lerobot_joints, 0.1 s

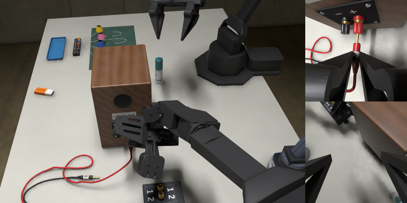R joints 22 -32 122 33 67 138, 272 -272 255, 16 61 -77, 86 -48 -20, 66. L joints 63 38 66 -18 48 162, 379 -63 78, 42 -32 -85, -91 -8 -42, 8. Camera 337 455 688, -1 -74 -67, -100 3 -1
{"right_j1.pos": 22.3, "right_j2.pos": -31.6, "right_j3.pos": 121.9, "right_j4.pos": 33.1, "right_j5.pos": 67.2, "right_j6.pos": 138.4, "right_grip.pos": 100, "left_j1.pos": 63.4, "left_j2.pos": 38.4, "left_j3.pos": 66.0, "left_j4.pos": -18.0, "left_j5.pos": 48.1, "left_j6.pos": 162.4, "left_grip.pos": 12}

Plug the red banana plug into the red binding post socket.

{"right_j1.pos": 22.3, "right_j2.pos": -31.6, "right_j3.pos": 121.9, "right_j4.pos": 33.1, "right_j5.pos": 67.2, "right_j6.pos": 138.4, "right_grip.pos": 100, "left_j1.pos": 63.4, "left_j2.pos": 38.8, "left_j3.pos": 65.4, "left_j4.pos": -17.8, "left_j5.pos": 48.1, "left_j6.pos": 162.4, "left_grip.pos": 0}
